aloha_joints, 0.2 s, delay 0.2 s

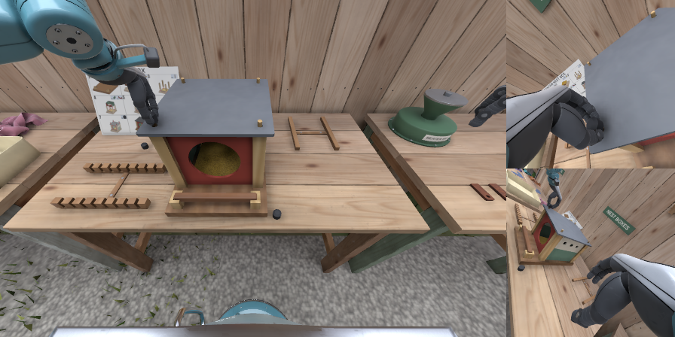R joints 69 114 -41 118 133 -58 -26, 356 -396 369, 21 15 -97, 79 55 26, 65, tips 15 7 124, 23 87 125, 6 87 125. L joints 128 50 -106 111 76 -83 77, 518 252 307, 0 0 -100, -95 -31 0, 19, tips 15 -28 124, 24 -61 125, 6 -63 125. Torso joints 329. Base. Head 0 48. Camera 139 0 533, 67 0 -74, 0 -100 0
[2.234, 0.879, -1.846, 1.934, 1.324, -1.450, 1.352, 0.20, 0.015, -0.028, 0.124, 0.024, -0.061, 0.125, 0.006, -0.063, 0.125, 1.210, 1.982, -0.708, 2.058, 2.315, -1.017, -0.454, 0.67, 0.015, 0.007, 0.124, 0.023, 0.087, 0.125, 0.006, 0.087, 0.125, 0.329, 0.000, 0.000, 0.000, 0.001, 0.838]

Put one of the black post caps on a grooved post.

[2.222, 0.883, -1.850, 1.943, 1.311, -1.442, 1.361, 0.05, 0.015, -0.036, 0.122, 0.023, -0.055, 0.124, 0.006, -0.059, 0.124, 1.210, 1.981, -0.707, 2.058, 2.314, -1.017, -0.453, 0.67, 0.015, 0.007, 0.124, 0.023, 0.087, 0.125, 0.006, 0.086, 0.125, 0.329, 0.000, 0.000, 0.000, 0.000, 0.838]
